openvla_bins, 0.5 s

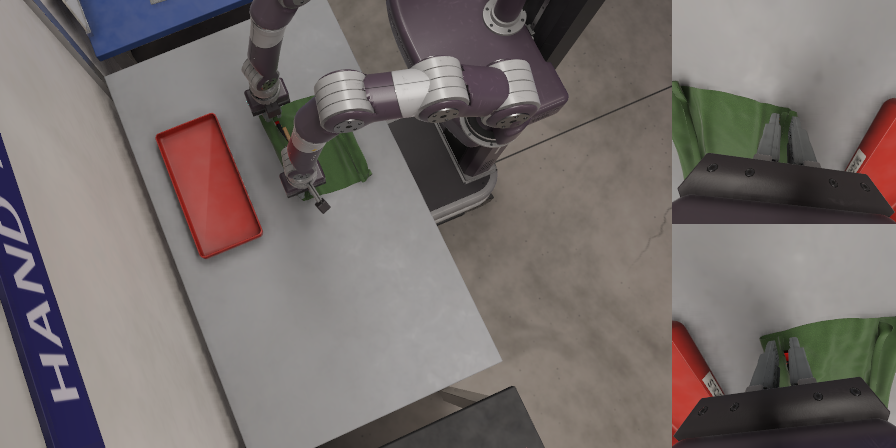R -160 -277 1531, 1 22 98, 92 -37 8, 18. L -74 -82 1485, 1 22 98, -92 38 -7, 15. Base. Camera 1462, -1 -22 -98

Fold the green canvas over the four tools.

162 112 110 128 128 128 57 161 112 110 128 128 128 61 128 128 128
